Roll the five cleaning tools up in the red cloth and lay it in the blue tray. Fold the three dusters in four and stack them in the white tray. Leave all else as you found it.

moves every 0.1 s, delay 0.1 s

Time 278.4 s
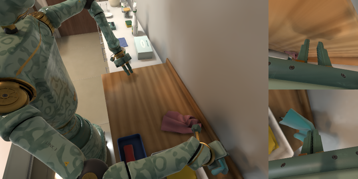C550 R577655298570570517568428516003e468614273 L491682442549575455567500574020e427586496

R489505497
R485504497
R484504496
R483505496
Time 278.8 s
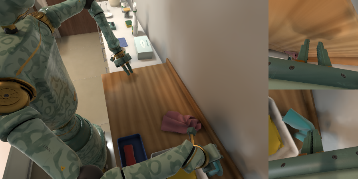C550 R573657297570569517567428516003e464615269 L491682442549575455567500574020e427586496

R483505496
R484505496
R483506496
R483507496
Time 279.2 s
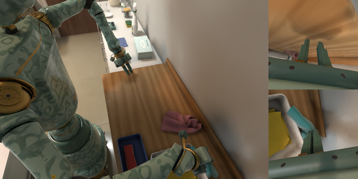C550 R566659295570569517567428516003e459615262 L491682442549575455567500574020e427586496

R483508496
R483508496
R484508496500500501500
R485510496500500502500
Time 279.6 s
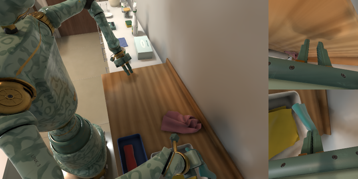C550 R558663294570569517567428516003e453615257 L491682442549575455567500574020e427586496

R485511496500500502500
R486511496
R486511497500500502500
R486511497499500502500
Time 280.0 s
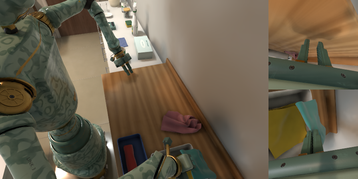C550 R552667292569571517569429516003e449615254 L491682442549575455567500574020e427586496

R487510497499500502500
R487510497500500502500
R487509497500500502500
R488509497500500502500
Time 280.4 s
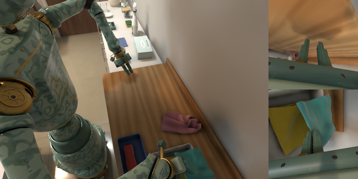C550 R545673291566573516571432517003e446614251 L491682442549575455567500574020e427586496

R489508497
R489508497499500502500
R493504498
hold
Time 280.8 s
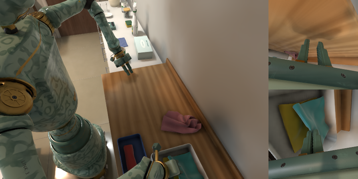C550 R541676289564575516573434517003e444614250 L491682442549575455567500574020e427586496

hold
hold
R495504499500500501500
R491508498500500503500
R490509498499500504500
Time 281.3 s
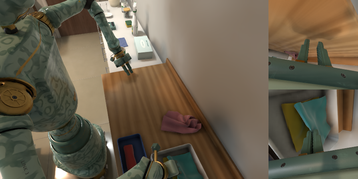C550 R540677289563576515574435518003e443614250 L491682442549575455567500574020e427586496

R491508498499500504500
R492508498499500504500
R493508498499500504500
R494508498499500503500
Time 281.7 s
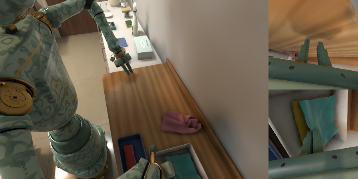C550 R536681288559580515577439519003e443614249 L491682442549575455567500574020e427586496

R496507499
R497505500
R497504500500500500510
R498502499500500500506
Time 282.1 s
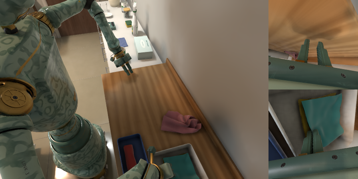C550 R534685288557581514579442519003e443615249 L491682442549575455567500574020e427586496

hold
R499499500500500500506
R498498500500500500507
R496496499500500501500
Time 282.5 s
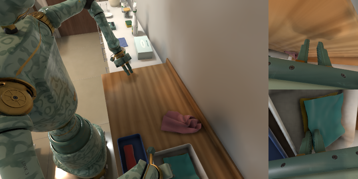C550 R534685288557581514579442519014e443615249 L491682442549575455567500574020e427586496

R493494498500500502500
R492492498499500502500
R492491499499500503500
R494489498499500505500
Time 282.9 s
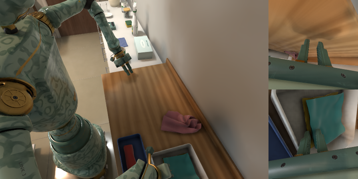C550 R531683287555582513580443519015e441613248 L491682442549575455567500574020e427586496

R497487499499500507500
R498485500498500508500
R498482500498500508497
R498479500498500507500
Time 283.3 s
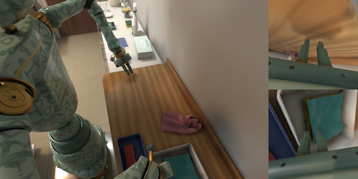C550 R529677287547588512585452520015e442610248 L491682442549575455567500574020e427586496

R498479499498500507500
R498487500
R499496500500500502500
hold
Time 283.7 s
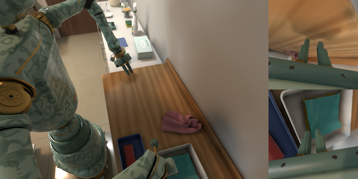C550 R528670287539592510589460522012e444608248 L491682442549575455567500574020e427586496

hold
R501498507499499501503e506498503
R503496514499498502506
R504494517499498503500
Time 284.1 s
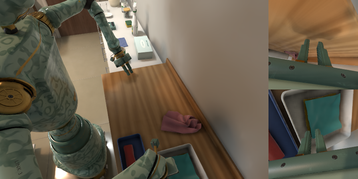C550 R529670288537592509590461522015e445607249 L491682442549575455567500574020e427586496

R504494520498498504500
R505493524498497505500
R506493528498496506505
R507493533497496507500
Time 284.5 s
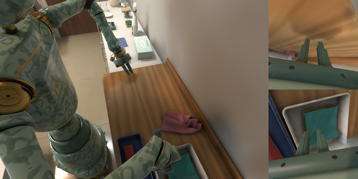C550 R531667298530595509591469527023e455610256 L491682442549575455567500574020e427586496

R507493536497496507503
R508495538497496507500
R508497539497495508503
R508498538497495508500
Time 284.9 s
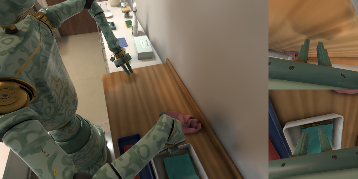C550 R535664314519598506592480534029e468611271 L491682442549575455567500574020e427586496

R507500537497495507500
R506501534497496506500
R506501529497496505505
R505502525498497504500
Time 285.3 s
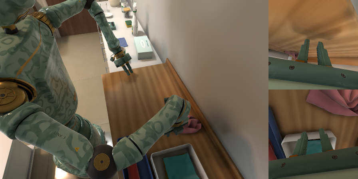C550 R538665330507600503591492542034e476610288 L491682442549575455567500574020e427586496

R504503522498497504503
R503503518498498503500
R503501515499498502500
R502500508
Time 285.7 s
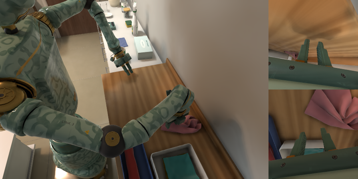C550 R540666338502600500589499545037e479610298 L491682442549575455567500574020e427586496

hold
R499500500500500500500
hold
R499499500500501500500
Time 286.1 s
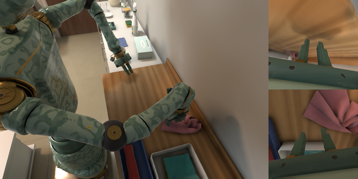C550 R541666340500600500589500546037e480610301 L491682442549575455567500574020e427586496

R500499501501507500500
R500500502501514499500
R500500502501517499500
R499500502501517499500
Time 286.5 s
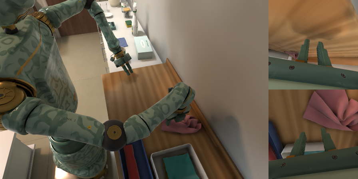C550 R541666341501600501594499533037e480610301 L491682442549575455567500574020e427586496

R499500503501517499500
R499501503501517499500
R500501503501517499500
R500501504501517499500
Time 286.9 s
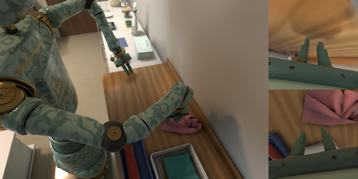C550 R541667342503600502599497510037e480610300 L491682442549575455567500574020e427586496

R499500505501517499500
R499500505501517499500
R500501504501518499500
R500502505501518500500
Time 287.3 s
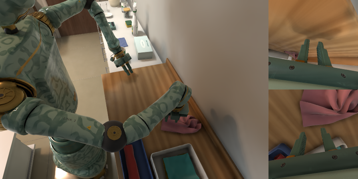C550 R541667344504600502599496484037e480610300 L491682442549575455567500574020e427586496

R499502506501517500500
R499502507501517499500e501497503
R499502507501518499500
R499502507501518499500
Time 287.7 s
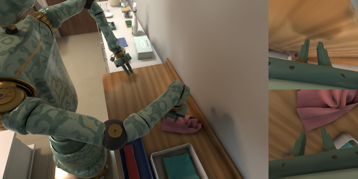C550 R541668347506600502590496458037e480610302 L491682442549575455567500574020e427586496

R500503507501518499500
R500503507501518499500
R499503506501518499500
R499503507501518499500
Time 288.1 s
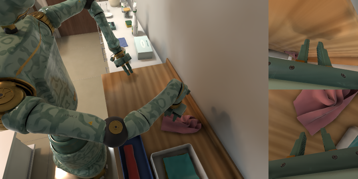C550 R541670350507600502575496434037e480610304 L491682442549575455567500574020e427586496

R499503507501518499500
R500503507501518499500
R500503506501518499500
R499504506501517499500
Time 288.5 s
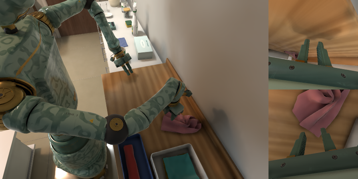C550 R541671353509600501553496415037e481610306 L491682442549575455567500574020e427586496

R499504506501517499500
R499504506501518499500
R499505505501518499500
R499505505501517499500
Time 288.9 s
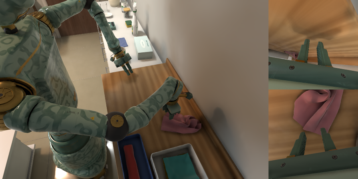C550 R541673356511599500528497404037e481611309 L491682442549575455567500574020e427586496

R500505504501517499500
R500505504501517499500
R499505504501517499500
R499506504501517499500
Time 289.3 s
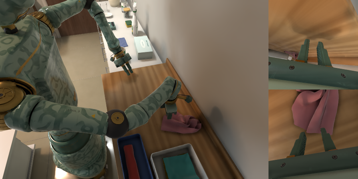C550 R541676358511599498502498400037e480612311 L491682442549575455567500574020e427586496

R500506503500517499500e500499507
R500506502500516499500e500498506
R499505503501516499500
R499505502501516499500
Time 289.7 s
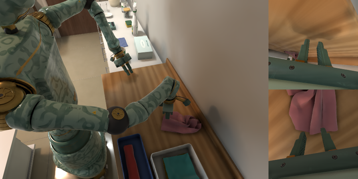C550 R541679359512599496476499403037e481612315 L491682442549575455567500574020e427586496

R500503501501510499500
R500501500
hold
hold
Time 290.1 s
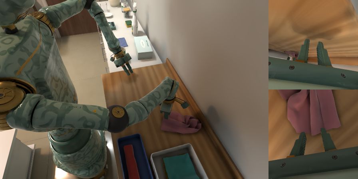C550 R541680360512599495461500408037e480612316 L491682442549575455567500574020e427586496

R499503500
R499507500500499500497
R499510500
R499511500500500500497
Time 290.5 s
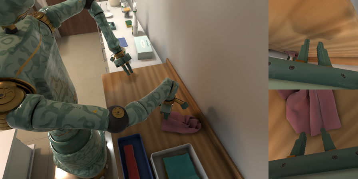C550 R541682360512599495462500408034e480613316 L491682442549575455567500574020e427586496

R498512500
R499512499
R499510499
R499508500500499500500
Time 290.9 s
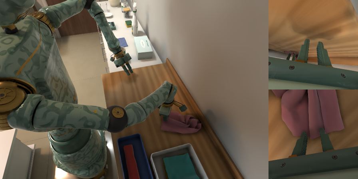C550 R540688360512599495462500408031e479616318 L491682442549575455567500574020e427586496

hold
hold
hold
R500500500500500500494
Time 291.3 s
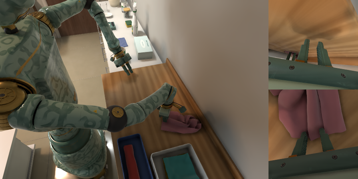C550 R540690360512599495462500407031e479617319 L491682442549575455567500574020e427586496

hold
hold
hold
R499499499500500500494
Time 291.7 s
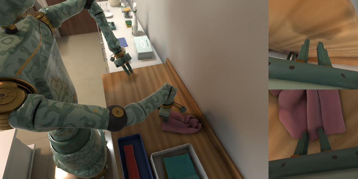C550 R540690360512599495462500407025e479617319 L491682442549575455567500574020e427586496

hold
hold
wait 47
R500499500500500500493
hold
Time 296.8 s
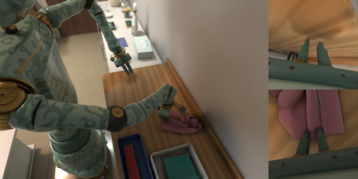C550 R540690360512599495462500407019e479617319 L491682442549575455567500574020e427586496

hold
hold
R499500500500500500496
hold
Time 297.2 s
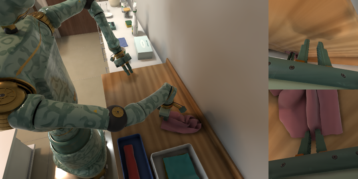C550 R540690360512599495462500407010e479617319 L491682442549575455567500574020e427586496

hold
hold
R500500499500500500495
hold
R500500500500500500495
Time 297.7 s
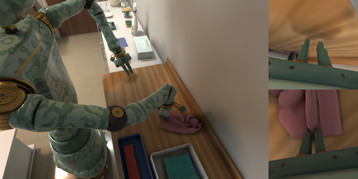C550 R540690360512599495463500407009e479617319 L491682442549575455567500574020e427586496

R499500500500500500495
hold
hold
R500498500
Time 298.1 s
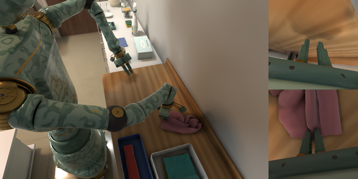C550 R540690360512599495462500407008e479617319 L491682442549575455567500574020e427586496

R499495500
R499491501
R498487502
R497482502
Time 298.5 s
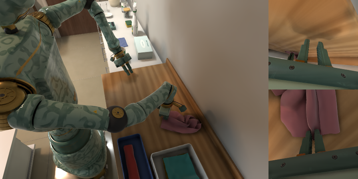C550 R540687360512599495463500407008e479616318 L491682442549575455567500574020e427586496

R497479501
R497483501
R498492501
hold
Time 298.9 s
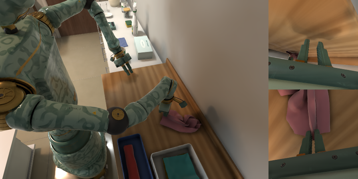C550 R539680361512599495463500407008e480613315 L491682442549575455567500574020e427586496

hold
hold
R499495500500501500500 L499496499499500499500
R499490500500502500500 L498494498498500498503
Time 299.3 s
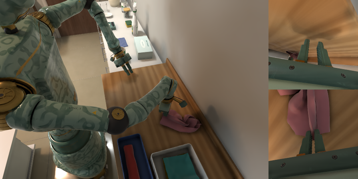C550 R539680361512599495462500407008e480613315 L491682442549574455567500574020e427586496

R498487501501502500500 L498492497498500498500
R497485502501502500500 L498491497498501498505
R497482502501502500500 L498489496498501497500
R496479502501503500500 L497487495497500496506
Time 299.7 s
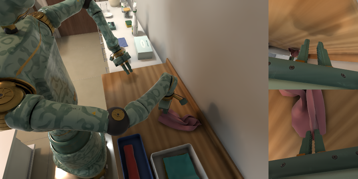C550 R538674361512599496459501409008e481610313 L490678441551571452568500573020e424586498

R494476503502503500500e503485492 L497484493496500496500
R493472505502504500500 L497482491495501495500
R492468505502505500500 L497480490495501494500
R490465507502505500500 L496478489494500494503e486503507
